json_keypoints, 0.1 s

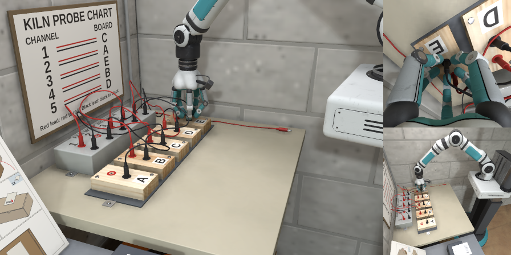R 654 -91 57, 0 0 -100, 95 33 0, 32, tips 0 -25 146, 22 -7 146, 13 18 146, -14 19 146, -22 -7 146. Base. Camera 34 858 468, 50 -78 -38, -84 -54 0
{"arm": {"points": [654.4, -90.6, 177.2, 629.7, -99.1, 57.2, 678.6, -82.2, 57.1], "thumb": [0.0, -25.1, 146.1], "index": [22.5, -7.1, 145.7], "middle": [13.3, 18.5, 145.7], "ring": [-14.1, 19.0, 145.9], "little": [-22.4, -7.3, 145.9]}, "base": [0.0, 0.0, 0.000]}

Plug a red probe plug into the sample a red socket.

{"arm": {"points": [653.8, -90.7, 185.0, 625.6, -100.5, 65.1, 681.8, -81.1, 65.0], "thumb": [0.0, -25.3, 146.8], "index": [24.3, -7.6, 146.2], "middle": [17.8, 25.2, 147.0], "ring": [-14.7, 21.0, 146.4], "little": [-24.3, -7.6, 146.4]}, "base": [-0.2, 0.0, 0.000]}
